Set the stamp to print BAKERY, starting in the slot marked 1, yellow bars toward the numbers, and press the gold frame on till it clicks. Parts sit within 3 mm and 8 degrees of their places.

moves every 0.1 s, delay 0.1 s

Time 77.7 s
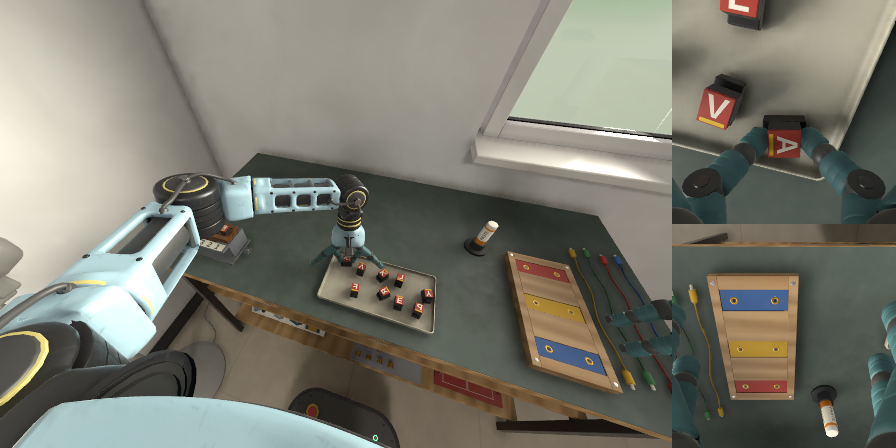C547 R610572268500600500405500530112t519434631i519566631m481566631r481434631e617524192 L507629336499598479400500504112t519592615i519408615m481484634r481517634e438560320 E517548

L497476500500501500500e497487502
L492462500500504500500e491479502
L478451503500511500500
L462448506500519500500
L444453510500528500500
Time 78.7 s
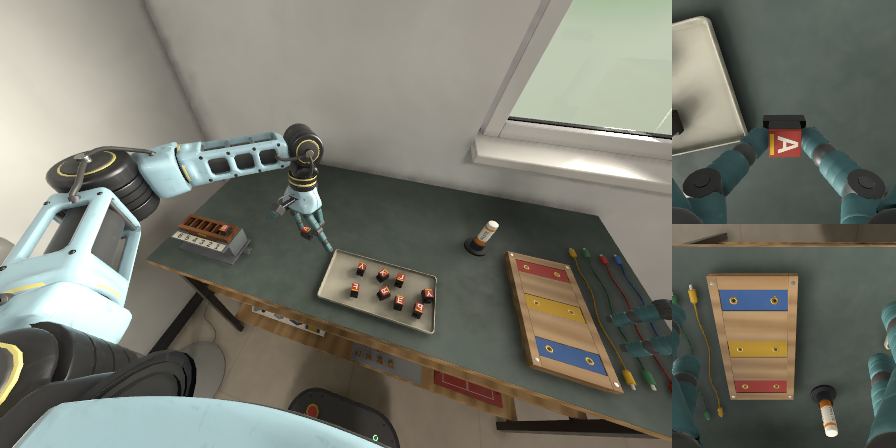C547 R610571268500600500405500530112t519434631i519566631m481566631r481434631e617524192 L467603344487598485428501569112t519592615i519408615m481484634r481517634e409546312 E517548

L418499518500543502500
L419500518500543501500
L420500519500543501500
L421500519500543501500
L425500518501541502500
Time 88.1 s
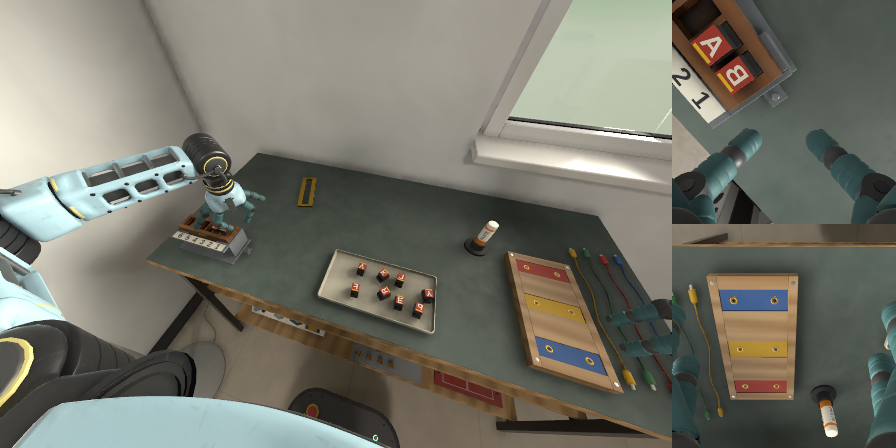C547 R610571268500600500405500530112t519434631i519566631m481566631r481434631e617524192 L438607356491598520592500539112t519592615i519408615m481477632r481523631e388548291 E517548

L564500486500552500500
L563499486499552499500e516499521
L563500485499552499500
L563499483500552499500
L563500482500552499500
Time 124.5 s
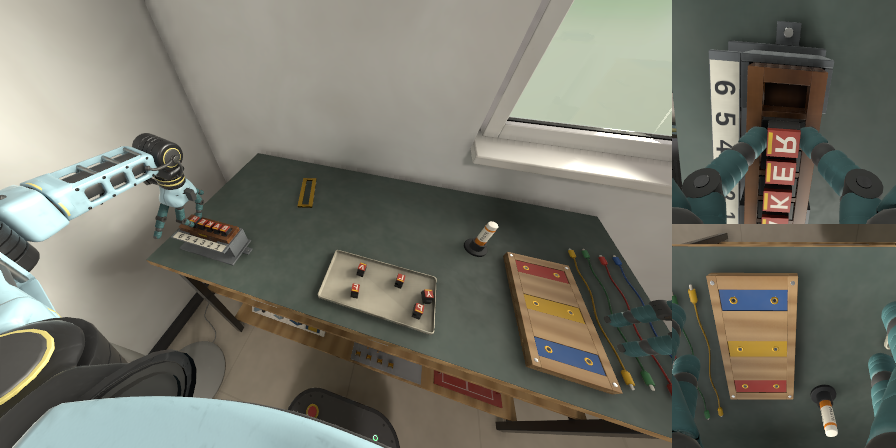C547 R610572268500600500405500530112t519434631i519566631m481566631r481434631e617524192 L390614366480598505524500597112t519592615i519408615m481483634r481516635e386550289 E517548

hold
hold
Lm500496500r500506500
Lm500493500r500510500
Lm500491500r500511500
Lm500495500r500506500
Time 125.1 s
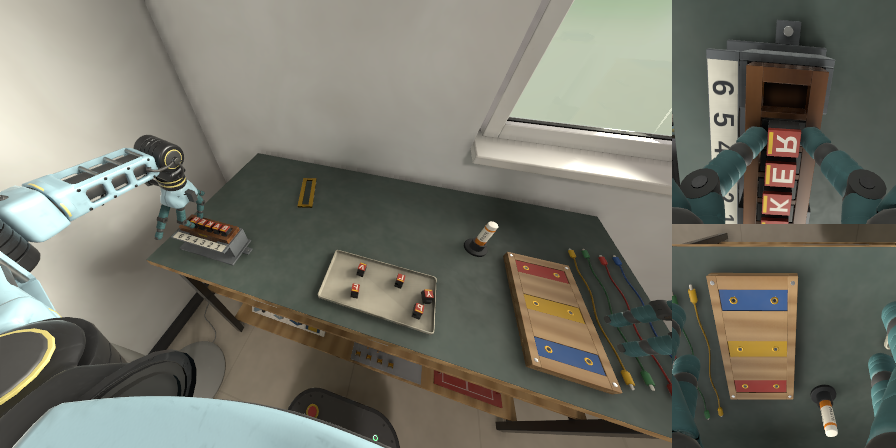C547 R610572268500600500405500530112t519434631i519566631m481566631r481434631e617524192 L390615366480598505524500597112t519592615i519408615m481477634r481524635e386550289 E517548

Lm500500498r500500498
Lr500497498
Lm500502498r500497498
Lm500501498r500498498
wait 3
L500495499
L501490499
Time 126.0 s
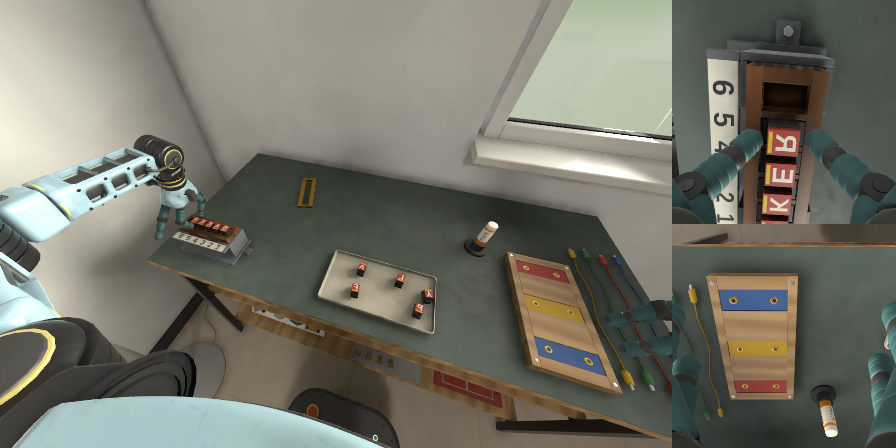C547 R610572268500600500405500530112t519434631i519566631m481566631r481434631e617524192 L390615366480598505524500597112t519592615i519408615m481478631r481522631e386550289 E517548

L506483498500503500500
L514480496500507500500
L531484491500516500500
L548491487500525500500
L564497484500533500500
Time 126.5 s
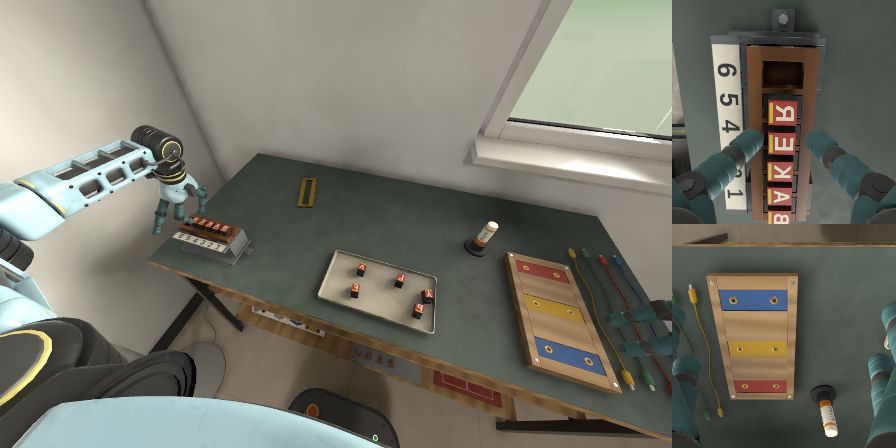C547 R610572268500600500405500530112t519434631i519566631m481566631r481434631e617524192 L397608364480598508536500593112t519592615i519408615m481478631r481522631e385549287 E517548

L574499482500537500500
L580500480500540499500
L582500479499541499500e508501515
L583500478499541499500e513501521
L583500477499541499500
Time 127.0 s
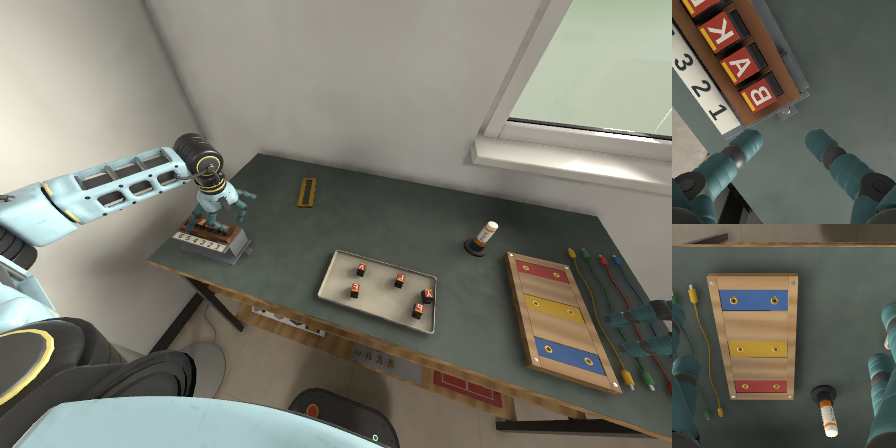C547 R610572268500600500405500530112t519434631i519566631m481566631r481434631e617524192 L435607356489598519585500552112t519592615i519408615m481478631r481522631e388549291 E517548

L583500477499541499500
L583500476500541499500
L583500476500541499500
L583500475500541499500e539503535
L583499474499541499500
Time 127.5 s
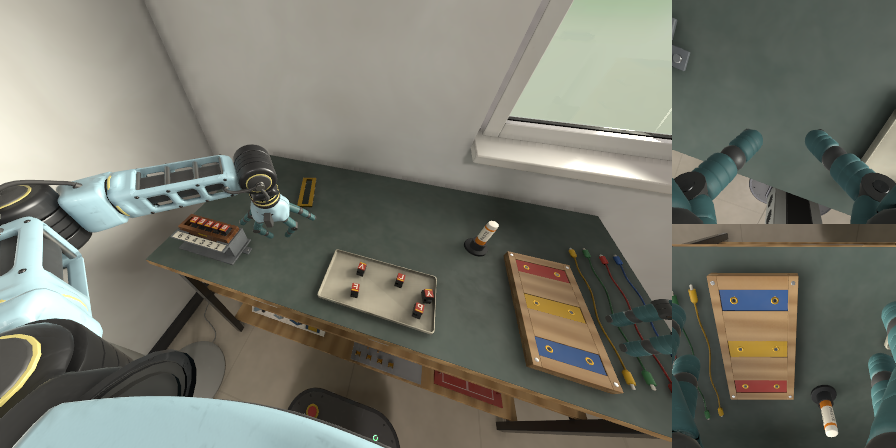C547 R610571268500600500405500530112t519434631i519566631m481566631r481434631e617524192 L469607347500598522600501498112t519592615i519408615m481478631r481522631e401551305 E517548

L583499473499541499500
L583500472499541499500
L583500472500542499500
L582500471500542499500
L582499471500541499500
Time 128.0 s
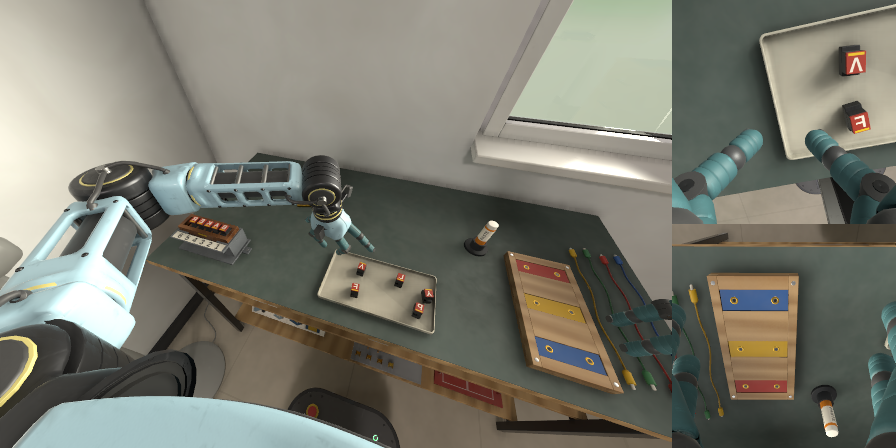C547 R610571268500600500405500530112t519434631i519566631m481566631r481434631e617524192 L506607335512598516578501438112t519592615i519408615m481478631r481522631e427553319 E517548

L581500471500541499500
L580503470500541499500
L579513470500541498500
L576523470500540498500
L567534474500535498500
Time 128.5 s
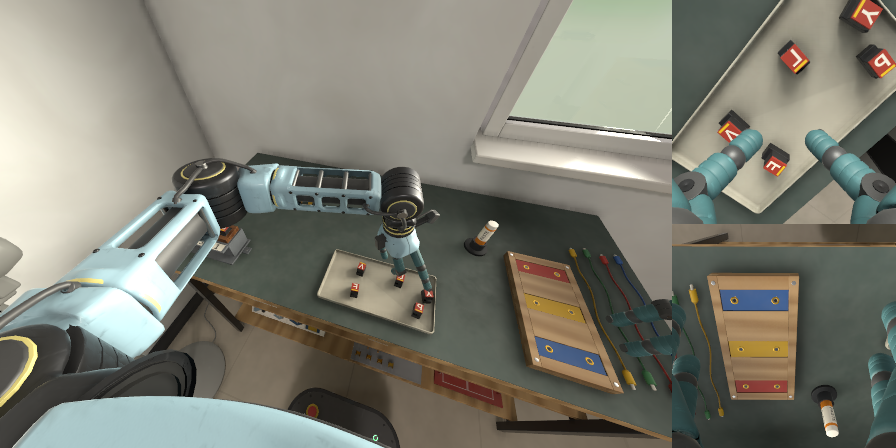C547 R609571268500600500405500530112t519434631i519566631m481566631r481434631e617524192 L546611321519598504520500402112t519592615i519408615m481478631r481522631e459555319 E517548

L554538478500529498500
L535531485500519498500
L518520491501510498500
L507510496501504499500
hold
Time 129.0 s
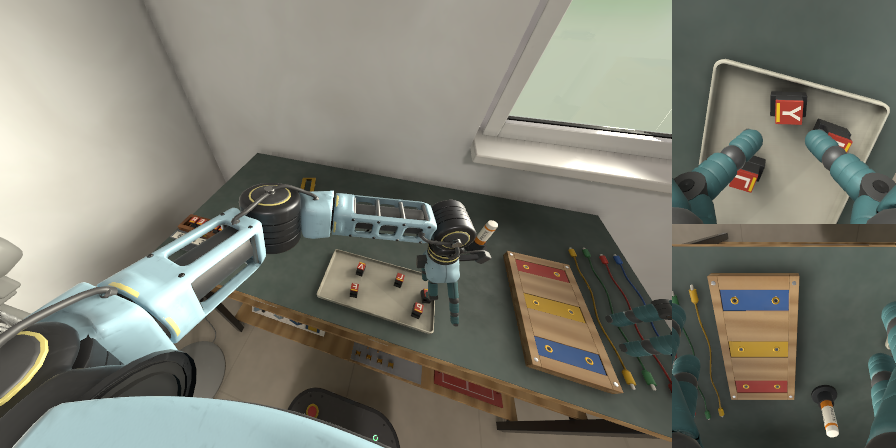C547 R609571268500600500405500530112t519434631i519566631m481566631r481434631e616524192 L561623315520598498492500400112t519592615i519408615m481478631r481522631e474561313 E517548

hold
L499500499500500499500
hold
L499499500
hold
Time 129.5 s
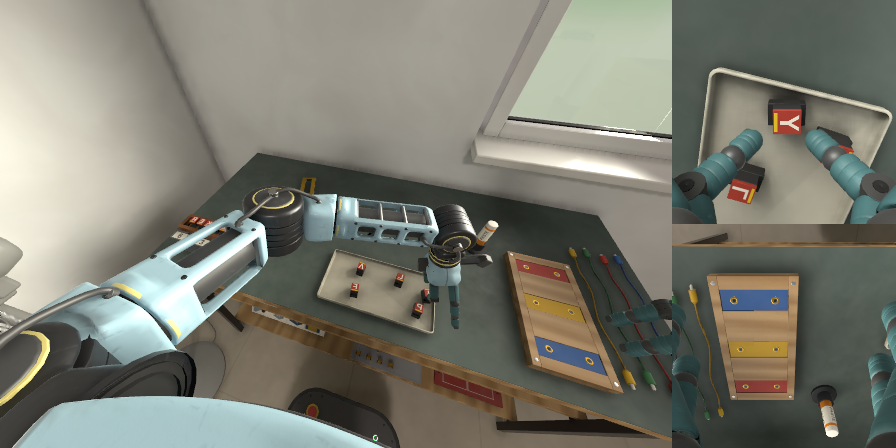C547 R609571268500600500405500530112t519434631i519566631m481566631r481434631e617524192 L562624315521598498491500400112t519592615i519408615m481478631r481522631e474561313 E517548

hold
L500500499
L502503498
L503507497
L503512497
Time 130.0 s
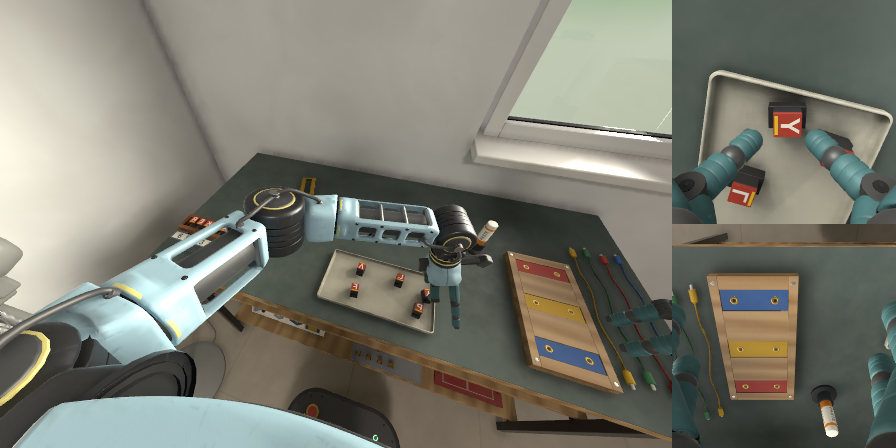C547 R609571268500600500405500530112t519434631i519566631m481566631r481434631e617524192 L563625315521598498491500400112t519592615i519408615m481478631r481522631e475562312 E517548

L501514498
L500512499
L499508499
L499504499
hold
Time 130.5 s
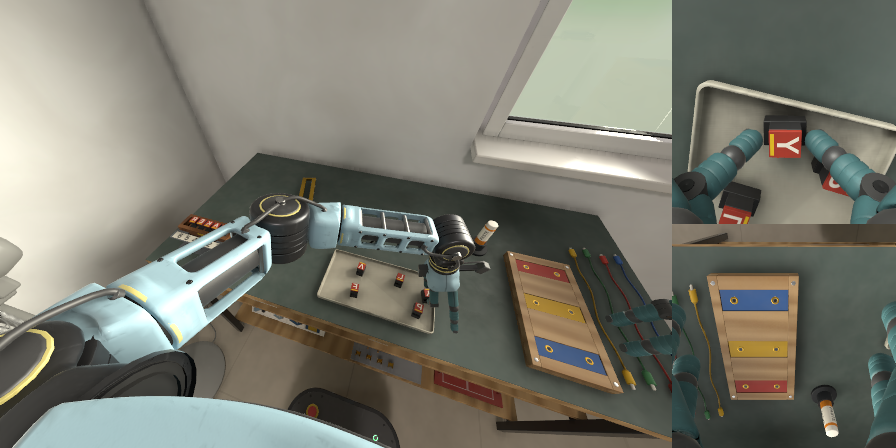C547 R609571268500600500405500530112t519434631i519566631m481566631r481434631e617524192 L563630314521598498491500400112t519592615i519408615m481478631r481522631e476564311 E517548

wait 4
L498499500
L497499500
hold
hold
hold
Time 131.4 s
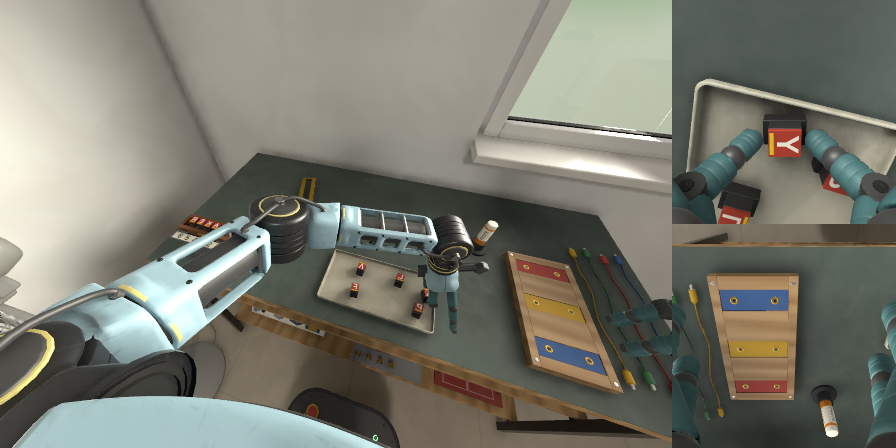C547 R609571268500600500405500530112t519434631i519566631m481566631r481434631e617524192 L563630314521598498491500400112t519592615i519408615m481478631r481522631e476564311 E517548

Lm500508500r500492500
Lm500509501r500490501
Lm500510501r500490501
Lm500510500r500489500
L499500499m500511499r500487498
Lm500513498r500486497
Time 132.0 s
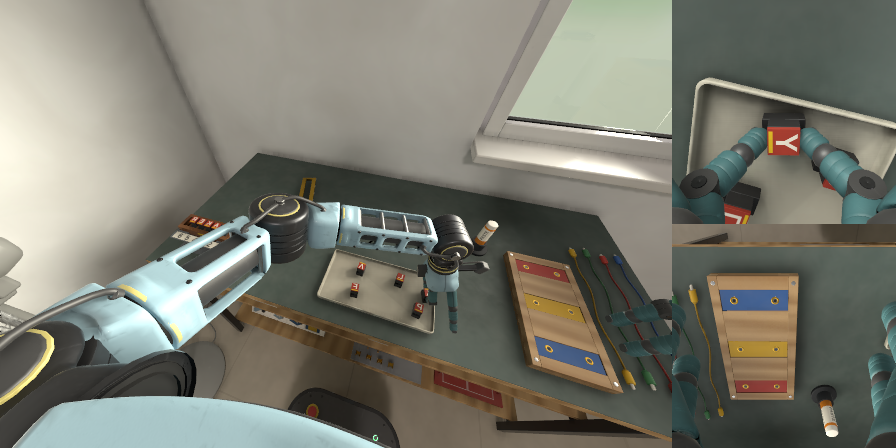C547 R609571268500600500405500530112t519434631i519566631m481566631r481434631e617524192 L563629314521598499491500400112t519592615i519408615m481483634r481516634e476564311 E517548

Lm500513497r500487496
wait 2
L499497500
L499489500499500500500
L496474501499499500500
L491459502499496500500
L476448508500489500500
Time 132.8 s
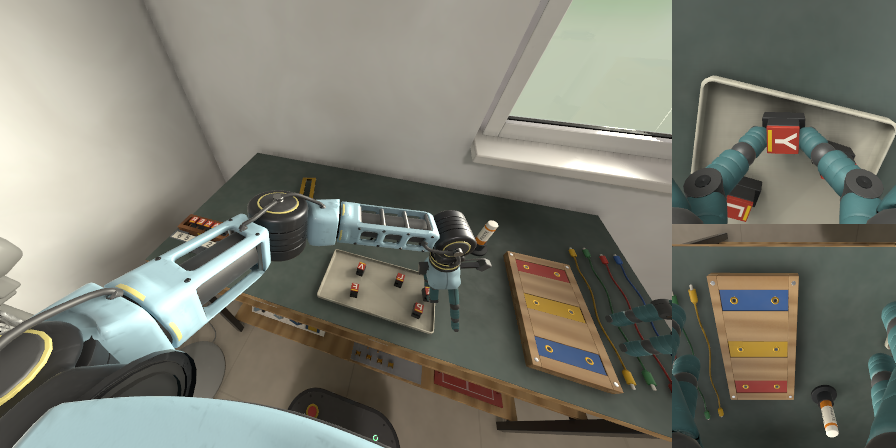C547 R609571268500600500405500530112t519434631i519566631m481566631r481434631e616524192 L562624315521598498492500400112t519592615i519408615m481483635r481516634e474560313 E517548

L459445514500481500500
L441453521500473500500
L429466525500467500500
L422481527500463501500
L419491528499462501500
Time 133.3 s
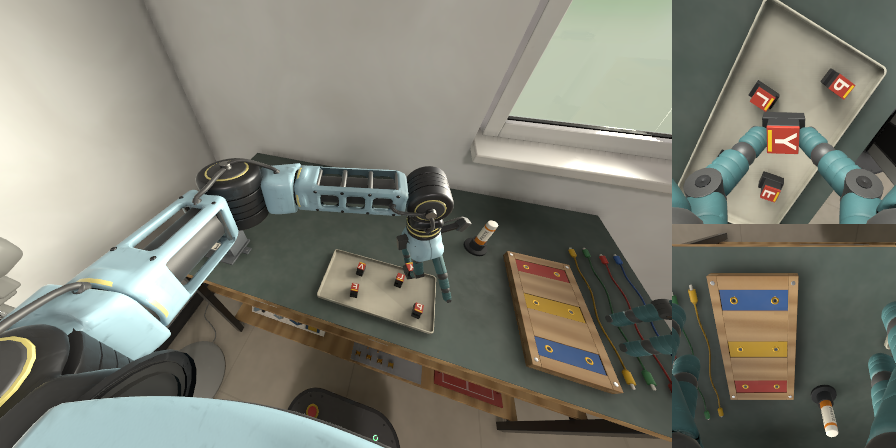C547 R609571268500600500405500530112t519434631i519566631m481566631r481434631e617524192 L537603324521598507534500406112t519592615i519408615m481483635r481516634e449552321 E517548

L418498528499461501500
L418500527499461501500
L417501527499461502500
L416501526500462502500
L416501526500462501500
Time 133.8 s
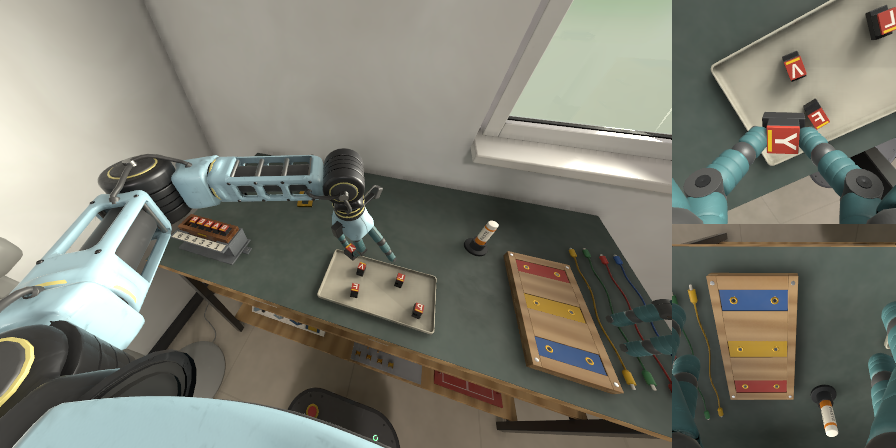C547 R610571268500600500405500530112t519434631i519566631m481566631r481434631e617524192 L500602337513598517581499442112t519592615i519408615m481483635r481516634e418551316 E517548

L416500525500461501500
L415500525499461501500
L415500525499461502500
L415500524500461501500
L416500523500461501500
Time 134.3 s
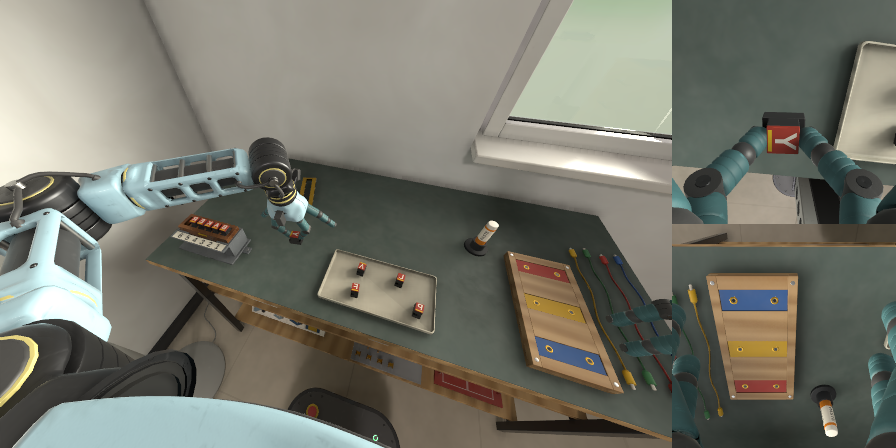C547 R610571268500600500405500530112t519434631i519566631m481566631r481434631e617524192 L463602349501598520600499498112t519592615i519408615m481483635r481516634e395550300 E517548

L415501522500461501500
L415500522500461502500
L415500521500461502500
L416500521500462501500
L416500520500462501500
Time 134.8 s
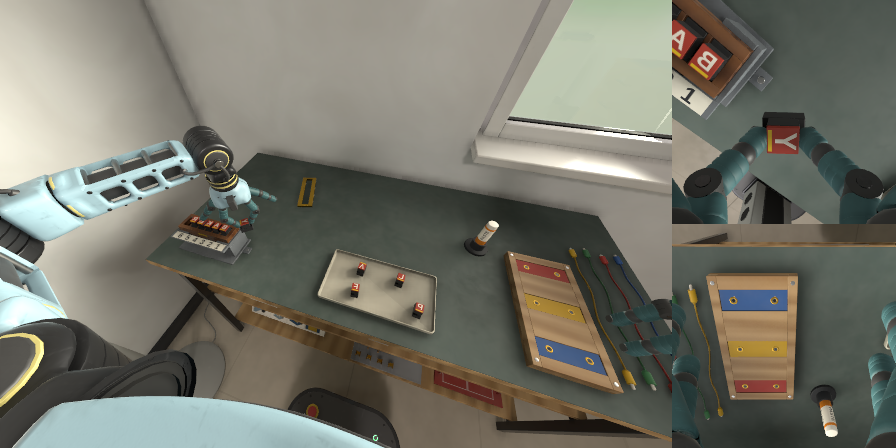C547 R610571268500600500405500530112t519434631i519566631m481566631r481434631e617524192 L429603358490598517587500550112t519592615i519408615m481483635r481516634e386548288 E517548

L417500519500461501500
L419500518500462502500
L424500517500464502500
Re500499501 L438501514501471501500e505498508
L455503509501478501500
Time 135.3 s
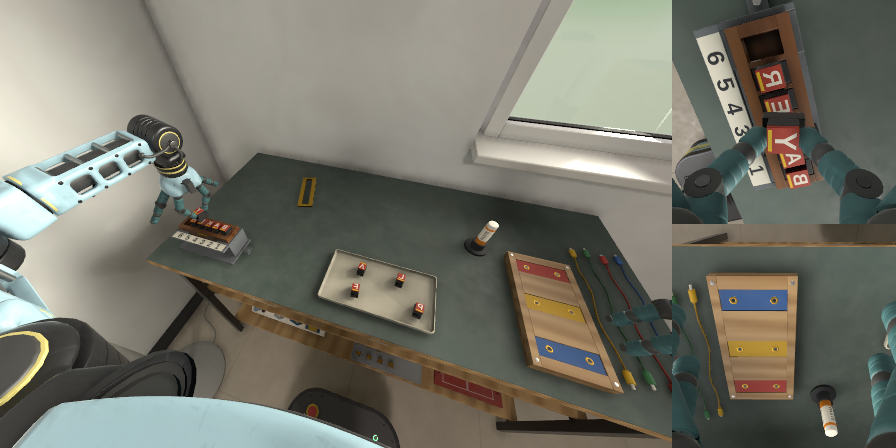C547 R610571268500600500405500530112t519434631i519566631m481566631r481434631e617524192 L391603367482598508542501591112t519592615i519408615m481483635r481516634e386548287 E517548

L474508505501487501500
L487514502
L495516500
L499512499
L500506499
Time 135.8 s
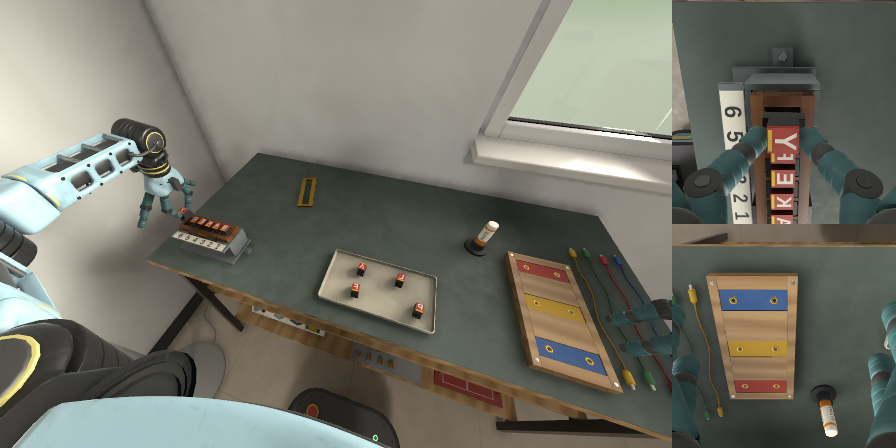C547 R610571268500600500405500530112t519434631i519566631m481566631r481434631e617524192 L384608368481598506531500595112t519592615i519408615m481483635r481516634e387549289 E517548

hold
L500500499
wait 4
L502499499
hold
hold
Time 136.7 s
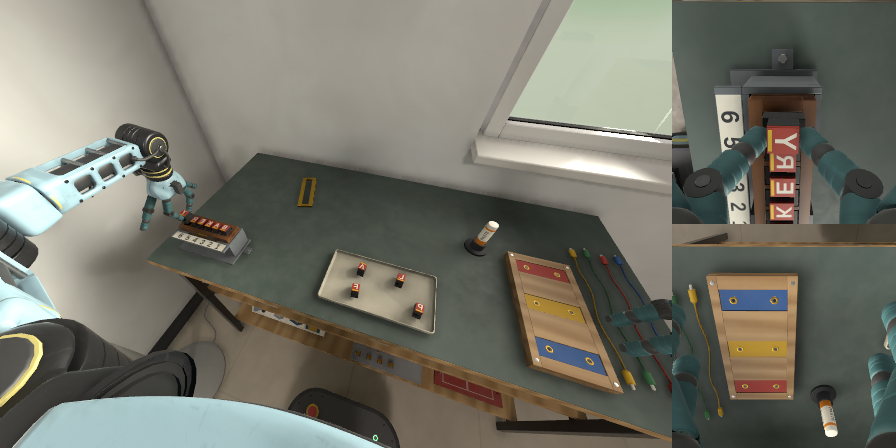C547 R610571268500600500405500530112t519434631i519566631m481566631r481434631e617524192 L384609368481598506531500595112t519592615i519408615m481483635r481516634e387549289 E517548

hold
hold
L500501498500499500500
L501502497500498500500
L501503497
L501502498
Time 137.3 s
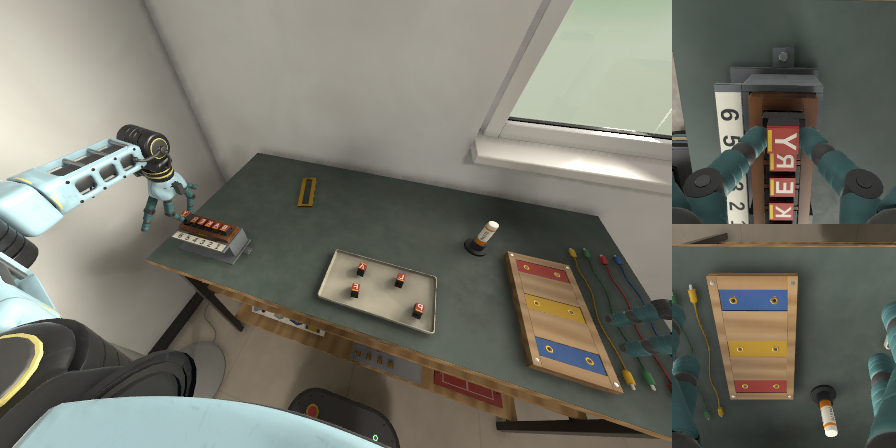C547 R610571268500600500405500530112t519434631i519566631m481566631r481434631e617524192 L384610368480598506530500596112t519592615i519408615m481483635r481516634e386549289 E517548

L500503499
L500504499
L500506499
L500506499
L500506499
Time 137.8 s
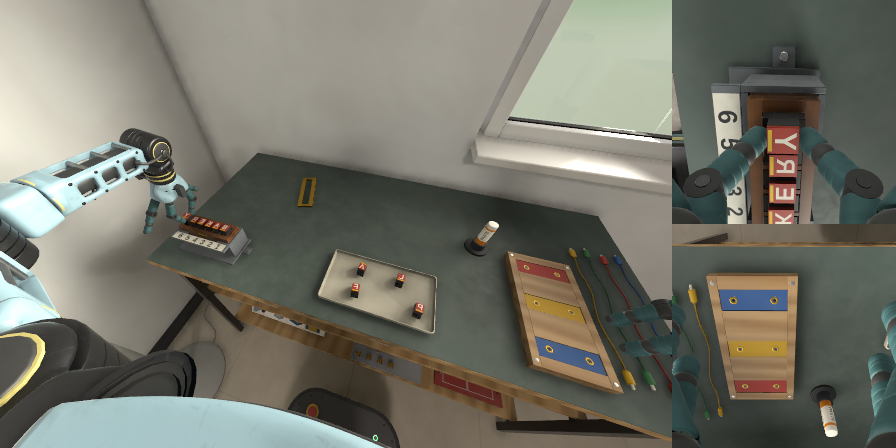C547 R610571268500600500405500530112t519434631i519566631m481566631r481434631e617524192 L384612368481598506529500596112t519592615i519408615m481483635r481516634e387549289 E517548

L500505499
hold
hold
hold
Lm500496500r500506500
Lm500493500r500510500
